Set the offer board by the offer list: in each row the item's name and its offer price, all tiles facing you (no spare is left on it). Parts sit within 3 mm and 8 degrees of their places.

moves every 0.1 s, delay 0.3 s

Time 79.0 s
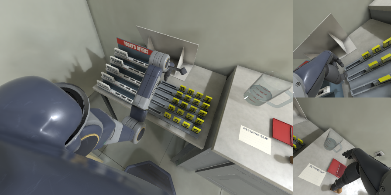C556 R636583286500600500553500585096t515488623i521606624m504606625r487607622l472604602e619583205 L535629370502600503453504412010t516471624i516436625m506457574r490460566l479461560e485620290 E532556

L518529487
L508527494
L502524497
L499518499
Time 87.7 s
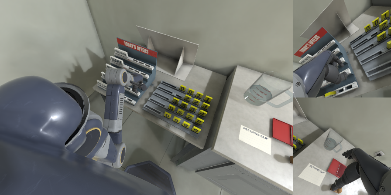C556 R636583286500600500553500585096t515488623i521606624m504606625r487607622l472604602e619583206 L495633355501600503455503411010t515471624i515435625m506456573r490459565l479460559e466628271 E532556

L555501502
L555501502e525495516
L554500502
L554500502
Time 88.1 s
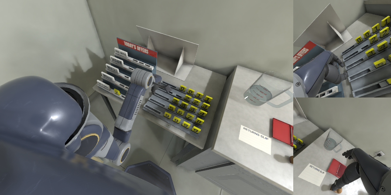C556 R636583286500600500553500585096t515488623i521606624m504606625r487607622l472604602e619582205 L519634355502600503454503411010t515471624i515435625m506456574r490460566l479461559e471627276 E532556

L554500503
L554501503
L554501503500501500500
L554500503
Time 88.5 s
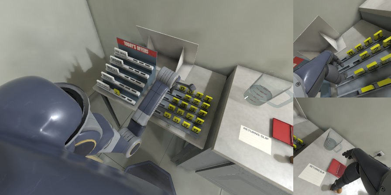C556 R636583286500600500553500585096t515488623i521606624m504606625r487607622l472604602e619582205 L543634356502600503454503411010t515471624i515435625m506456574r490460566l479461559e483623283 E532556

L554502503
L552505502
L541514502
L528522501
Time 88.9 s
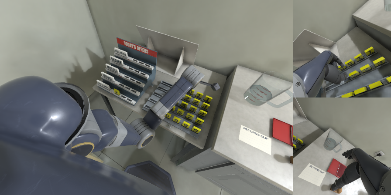C556 R636583286500600500553500585096t515488623i521606624m504606625r487607622l472604602e619582205 L568635357501600503453503412010t515471624i515435625m506456574r490460566l479461559e497615289 E532556

L513526500
L503524500
L498519501
L498513501
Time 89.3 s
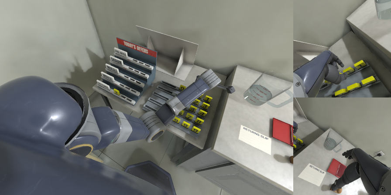C556 R636583286500600500553500585096t515488623i521606624m504606625r487607622l472604602e619582205 L581643358501600503453503412010t515471624i515435625m506456574r490460566l479461559e503610291 E532556

L498506500500500499500
hold
hold
hold
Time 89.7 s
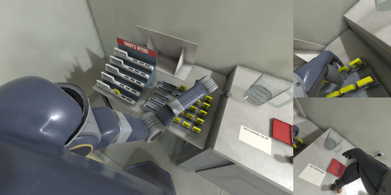C556 R636583286500600500553500585096t515488623i521606624m504606625r487607622l472604602e619582205 L582649358501600503453503412010t515471624i515435625m506456574r490460566l479461559e502611291 E532556

hold
hold
L498499500
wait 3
Lt500496500i501505500
hold
Lt500496500i501505500
Lt500497500i500505500
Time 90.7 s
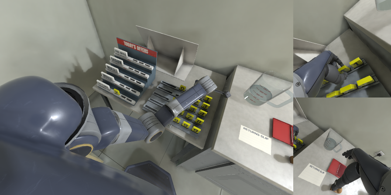C556 R636583286500600500553500585096t515488623i521606624m504606625r487607622l472604602e619582205 L581649358502600503453503412009t515470624i515436625m506456574r490460566l479461559e502611291 E532556

Lt500497500i500505500
Lt499497500i500505500
Lt499500500i500502500
Lt500496499i501505498m500500499
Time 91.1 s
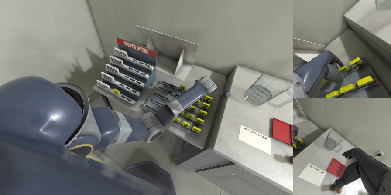C556 R636583286500600500553500585096t515488623i521606624m504606625r487607622l472604602e619582205 L581649358502600503453503412001t515466624i516442626m506456574r490460566l479461559e502611291 E532556

Lt501491497i501509496m500500497r500500497l500500498
Lt502488496i502511496
L498494500m500500497r500500497l501500497
L498485499m500500497r500500497
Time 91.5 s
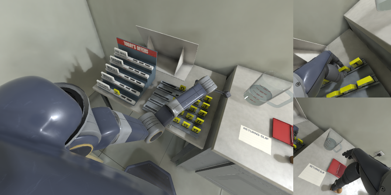C556 R636583286500600500553500585096t515488623i521606624m504606625r487607622l472604602e619582205 L581649358502600503453503412000t515465624i516444625m506456573r490460565l479461559e502611291 E532556

L498475500i502511496m500500497l501499498
L497468500t501490497m500500497r500500497l500500498
L486466500
L470469500m500500497r500499497l500500498
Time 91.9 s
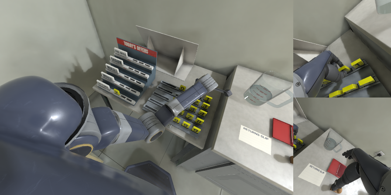C556 R636583286500600500553500585096t515488623i521606624m504606625r487607622l472604602e619582205 L581644358502600503453503412000t515464624i516444626m506456569r490460561l479460555e503611291 E532556

L456478500
L448491499m500500497r500499498l500499498
L444500500
L444503500
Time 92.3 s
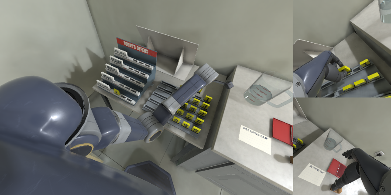C556 R636583286499600500553500585096t515488623i521606624m504606625r487607622l472604602e619582205 L570631358502600503453504412000t515464624i517444625m506456566r490459558l479460553e499613291 E532556

L444503500m500499499r500499499l500499499
L444503500
L444503500
L444503500r499498499
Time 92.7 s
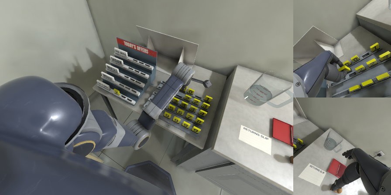C556 R636583286500600500553500585096t515488623i521606624m504606625r487607622l472604602e619582205 L547631358502600503453504412000t515464624i517444625m506455564r490459557l478459552e486621286 E532556

L444503500
L444503500
L445503500
L445503500
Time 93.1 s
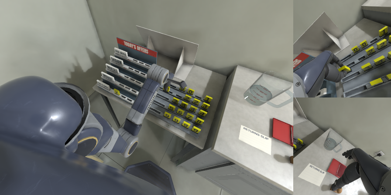C556 R636583286500600500553500585096t515488623i521606624m504606625r487607622l472604602e619582205 L523633358502600503453504412000t515464624i517444625m506455563r490457556l478458551e475626280 E532556

L445503499
L445503499
L444502500
L444503500
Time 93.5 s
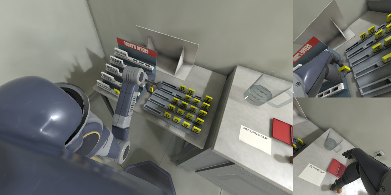C556 R636583286500600500553500585096t515488623i521606624m504606625r487607622l472604602e619582205 L499634358502600503453504412000t515464624i517444625m506455563r490457556l478458551e468627274 E532556

L449504500
L455505499
L464508499
L474512500
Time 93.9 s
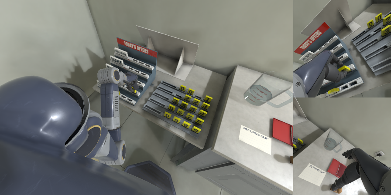C556 R636583286500600500553500585096t515488623i521606624m504606625r487607622l472604602e619582205 L476636359502600503453504412000t515464624i517444625m506455563r490457556l478458551e466627272 E532556

L484513500
L492511499t502490497
L497508499
hold
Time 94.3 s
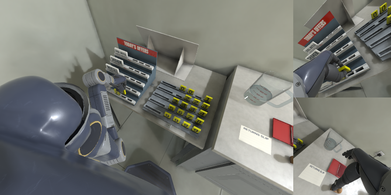C556 R636583286500600500553500585096t515488623i521606624m504606625r487607622l472604602e620582205 L464640359502600503453503412000t515464624i517444625m506455563r490457556l478458551e466627272 E532556

hold
hold
hold
hold
L500500499
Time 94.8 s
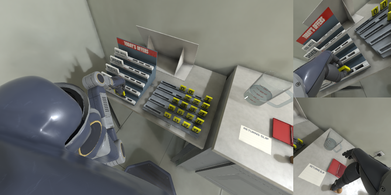C556 R636583286500600500553500585096t515488623i521606624m504606625r487607622l472604602e619582205 L464642359502600503453503412000t516464624i517444625m506455563r490457556l478458551e466628271 E532556

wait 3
L499503500501500500500
L499507500502500500500
L500508499502500500500
L500508499
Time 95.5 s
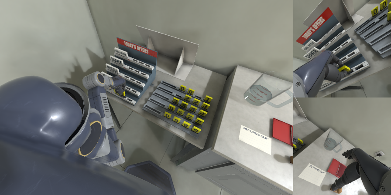C556 R636583286500600500553500585096t515488623i521606624m504606625r487607622l472604602e619582205 L464642359502600503453503412000t516464624i517444625m506455563r490457556l478458551e466628270 E532556

L499508499
L499509499
L499507500
L500505500
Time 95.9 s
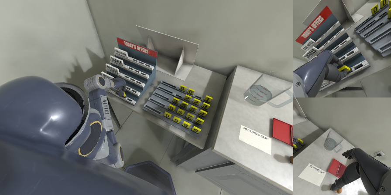C556 R636583286500600500553500585096t515488623i521606624m504606625r487607622l472604602e619582206 L464646359502600505453505412000t516464624i517444625m506455563r490457556l478458551e465628267 E532556

hold
hold
hold
Lt502492497i501508497
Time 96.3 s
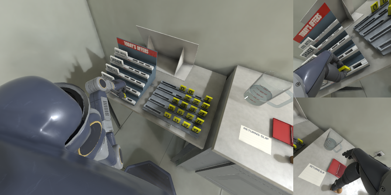C556 R636583286500600500553500585096t515488623i521606624m504606625r487607622l472604602e619582205 L464649359502600505453505412000t516464624i517444625m506455563r490457556l478458551e464628266 E532556

L499499499t500497499i500503499
Lt500501500i500499500
L499497500t500502500i500498500
L499491500t500503500i500497500
L499483499t500504500i499496500
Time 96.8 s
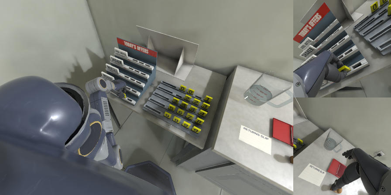C556 R636583286500600500553500585096t515488623i521606624m504606625r487607622l472604602e619582205 L464649359502600505453505412001t516465624i516444626m506455563r490457556l478458551e464628266 E532556

L502474499t500504500i499494500m500502503r500502504l500502504
L508468498i499495500m500501503r500501503l500501503
L524470496m500501507r500502506l501502505
L538478494m500500504r500501504l501500503
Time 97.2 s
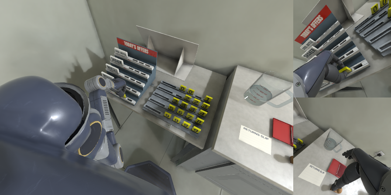C556 R636583286500600500553500585096t515488623i521606624m504606625r487607622l472604602e619582205 L464644359502600505453505412007t516469624i516440626m506455563r490457556l478458551e465628269 E532556

L547488494r500500504l500500503
L550497495m500500502r500500502l500500502
L551501498r500500502
L551501502m500500502r500500502l501500501
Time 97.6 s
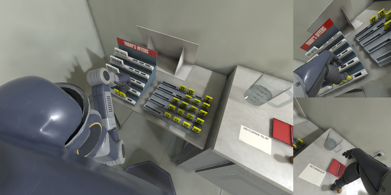C556 R636583286500600500553500585096t515488623i521606624m504606625r487607622l472604602e619582205 L477633357502600505453505412010t516471624i515435626m507456569r490459562l478460557e466628271 E532556

L551501507499500499500m500500502r500500502l501500501
L551502509m500500502
L550502511m500500502r500501501
L550501512l500500501e524494518
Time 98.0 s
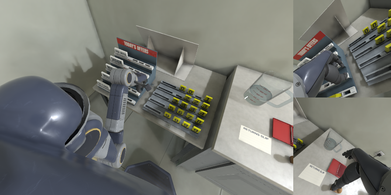C556 R636583286500600500553500585096t515488623i521606624m504606625r487607622l472604602e619582206 L499633357501600505453505412010t516471624i515435626m507457571r490459565l478460558e468627274 E532556

L549500512
L549500512
L549501513500500500500
L549502513
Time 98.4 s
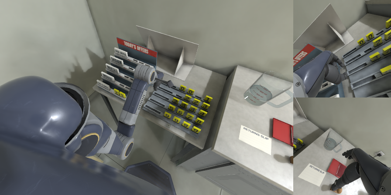C556 R636583286500600500553500585096t515488623i521606624m504606625r487607622l472604602e619582205 L522634362502600503453504412010t516471624i515435626m507457573r490460566l479461559e477625282 E532556

L549503512
L547507512
L536515509
L523523506
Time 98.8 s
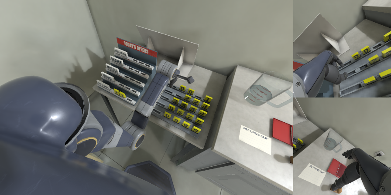C556 R636583286500600500553500585096t515488623i521606624m504606625r487607622l472604602e619582205 L544635368501600503453503412010t516471624i515435626m507457574r490460566l478461560e489619290 E532556

L511526503
L502524501
L498518500
L498511500
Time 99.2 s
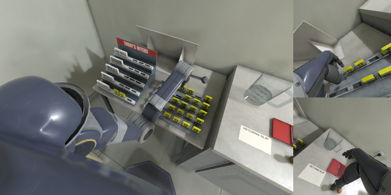C556 R636583286500600500553500585096t515488623i521606624m504606625r487607622l472604602e619582205 L558642371501600503453503412010t516471624i515435626m507457574r490460566l478461560e493616292 E532556

L498505500
hold
hold
hold
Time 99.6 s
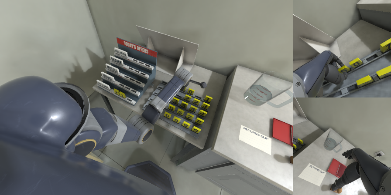C556 R636583286500600500553500585096t515488623i521606624m504606625r487607622l472604602e619582205 L559649371501600503453504412010t516471624i515435626m507457574r490460566l479461560e492617292 E532556

hold
hold
L498499499
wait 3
Lt499496501i500506500
hold
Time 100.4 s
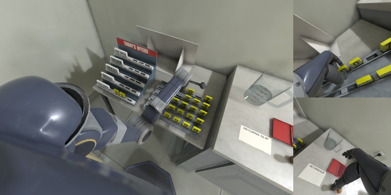C556 R636583286500600500553500585096t515488623i521606624m504606625r487607622l472604602e619582205 L558649371502600503453504412010t516471624i515435626m507457574r490460566l478461560e492617291 E532556

Lt500496500i501506500
Lt500494500i501506500
Lt500494500i501506500
Lt500497500i500504500
Lt501496498i501506498r500500499l500500499
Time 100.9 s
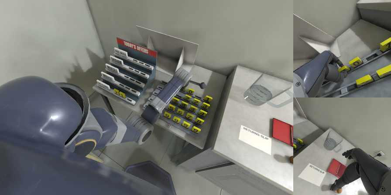C556 R636583286500600500553500585096t515488623i521606624m504606625r487607622l472604602e619582205 L558649371502600503453504412001t515466625i516442626m507457574r490460566l478461560e492617291 E532556

Lt501492497i502510496m500500498r500500497l500500498
Lt501488496i502512495m500500497l501500497
Lt501488496m500500497r500500497
L499494500t501487496i502512496m500500497r500500497l501499498
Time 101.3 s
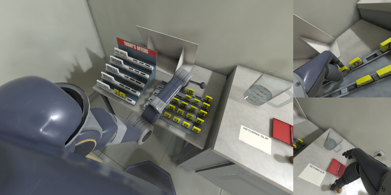C556 R636583286500600500553500585096t515488623i521606624m504606625r487607622l472604602e619582205 L558649371502600504453504412000t515465625i516444626m507457573r490460565l478461559e492617291 E532556

L499485500m500500497r500500497l501500498
L494478498m500500497r500500497l500500498
L485475496
L472479494m500500497r500499497l500500498
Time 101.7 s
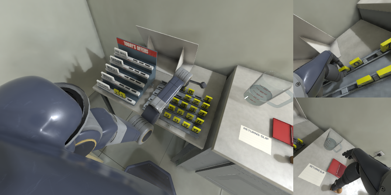C556 R636583286500600500553500585096t515488623i521606624m504606625r487607622l472604602e619582205 L558647371502600503453504412000t515464624i517444626m507457569r490460561l479460556e492617292 E532556

L458486491
L448492489i502513495m500500497r500499498l500499498
L445495488
L446497488
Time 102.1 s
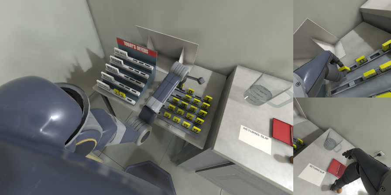C556 R636583286499600500553500585096t515488623i521606624m504606625r487607622l472604602e619582205 L547638369502600504453504412000t515464624i517444626m507456566r490460558l479460553e488620289 E532556

L446497488t502488496m500499499r500499499l500499499
L445497488
L445497488
L446497488r499499499
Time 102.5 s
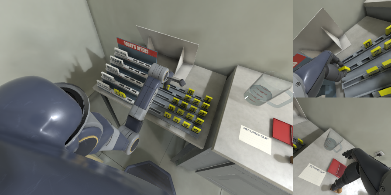C556 R636583286500600500553500585096t515488623i521606624m504606625r487607622l472604602e619582205 L524636364502600504453504412000t515464624i517445626m507456564r490459557l478459552e476625281 E532556

L446497488
L446497488
L446497488
L450499489
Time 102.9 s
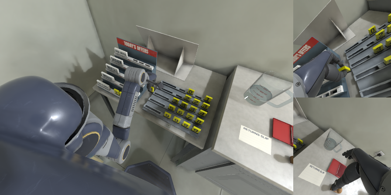C556 R636583286500600500553500585096t515488623i521606624m504606625r487607622l472604602e619582205 L501635359502600504453504412000t515464624i517445626m507455563r490458556l478458551e468627273 E532556

L456504490
L467510492
L478515495
L488516497
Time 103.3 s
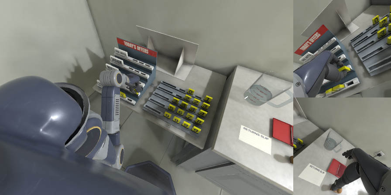C556 R636583286500600500553500585096t515488623i521606624m504606625r487607622l472604602e619582205 L480635354502600504453504412000t515464624i517445626m507455563r489458556l478458551e464628267 E532556

L494513499
L498508499
L499503499t503488496r500499500
hold
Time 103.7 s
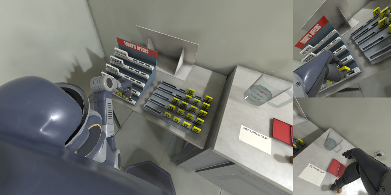C556 R636583286500600500553500585096t515488623i521606624m504606625r487607622l472604602e619582206 L474641353502600503453504412000t515464624i517445626m507455563r489458556l478458551e462628262 E532556

hold
hold
hold
L500500500
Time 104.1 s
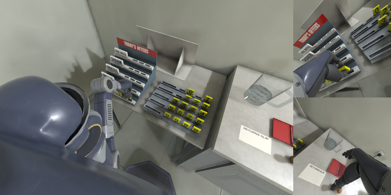C556 R636583286500600500553500585096t515488623i521606624m504606625r487607622l472604602e619582205 L474642353502600503453504412000t516464624i517445626m507455563r490457556l478458551e462627262 E532556

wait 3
L500504500499498501500
L500507500498496502500
L500509499
L499509499
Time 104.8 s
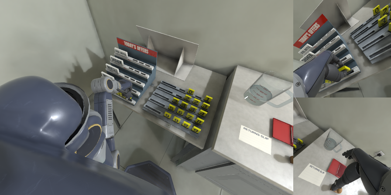C556 R636583286500600500553500585096t515488623i521606624m504606625r487607622l472604602e619582206 L474643353501600503454503411000t516464624i517445626m507455563r490457556l478458551e462627262 E532556

L499508499
L499508499
L499507500
L500505500
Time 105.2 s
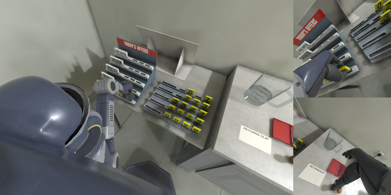C556 R636583286500600500553500585096t515488623i521606624m504606625r487607622l472604602e619582206 L474647353500600501456501410000t516464624i517445626m507455563r490457556l478458551e461627260 E532556

hold
L499500499
hold
hold
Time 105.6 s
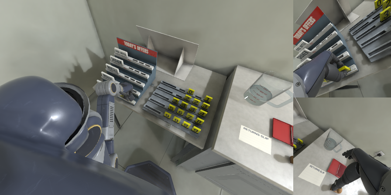C556 R636583286500600500553500585096t515488623i521606624m504606625r487607622l472604602e619582206 L474649353500600502456501410000t516464624i517445626m507455563r490457556l478458551e461627259 E532556

hold
hold
hold
L498501499
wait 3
L499500500t501494499i500506498
Lt500501500i500501500
L499499500t500501500i500499500
L499497499t500502500i500497500
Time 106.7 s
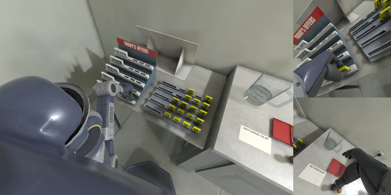C556 R636583286500600500553500585096t515488623i521606624m504606625r487607622l472604602e619582206 L474649353500600502456501410000t516464624i517445626m507455563r490457556l478458551e460627259 E532556

L499491499t500503500i500496500
L500484500t500507499i499492499m500500502r500501502l500500501
L503475499t500504500m500501505r500500504l500500503
L508469498i499496500m500501504r500501504l500501504
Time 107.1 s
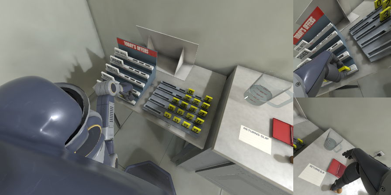C556 R636583286500600500553500585096t515488623i521606624m504606625r487607622l472604602e619582206 L474648353500600501456501410003t516467625i517442626m507455563r490457556l478458551e461627259 E532556

L522471496i499499500m500501507r501503504l501503504
L536477494r500503504l501502504
L545488493m499500505r500502503l501501503
L549497493500501499500r500500502
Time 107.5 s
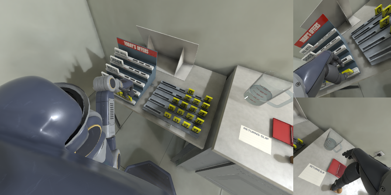C556 R636583286500600500553500585096t515488623i521606624m504606625r487607622l472604602e619582206 L477637352500600502457502410011t515472625i516435626m507457568r490458560l478459555e463628265 E532556

L550501492r500500502l500500502
L549501492t499500500
L549501492r500499501
L550502492501501499500r500499501
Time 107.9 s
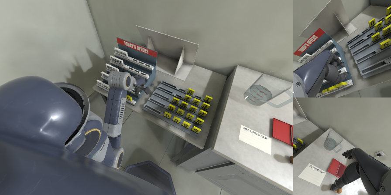C556 R636583286500600500553500585096t515488623i521606624m504606625r487607622l472604602e619582206 L497633349500600502456502410010t516471625i516435625m506457573r490461564l479461558e464628268 E532556

L550502492l501500500
L549501492
L549501492
L549502492500501499500
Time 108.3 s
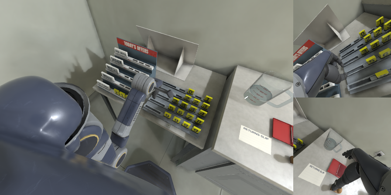C556 R636583286500600500553500585096t515488623i521606624m504606625r487607622l472604602e619582205 L519634346501600502455502411010t515472625i516435625m506457573r490460566l478461560e468627272 E532556

L549504492
L546508493
L535516494501501499500
L523523496
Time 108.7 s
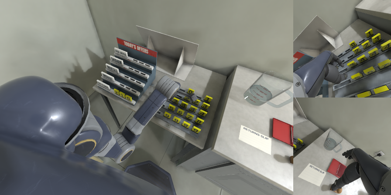C556 R636583286500600500553500585096t515488623i521606624m504606625r487607622l472604602e619582205 L541635343501600502454503411010t515472625i516435625m506457573r490460566l479461560e477625279 E532556

L511525498
L502523499
L499517499
L498511500
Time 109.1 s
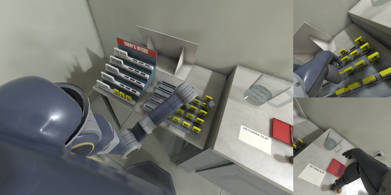C556 R636583286500600500553500585096t515488623i521606624m504606625r487607622l472604602e619582205 L555643341501600503454503411010t515472625i516435625m506457573r490460566l479461560e479625279 E532556

L499504500
hold
hold
L498500500
